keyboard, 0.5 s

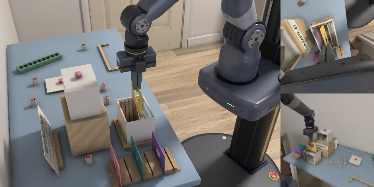R -16 661 869, 0 100 0, 95 0 30, 2. Camera 862, 0 62 78, 100 1 0

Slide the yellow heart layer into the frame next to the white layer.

> f64 x2
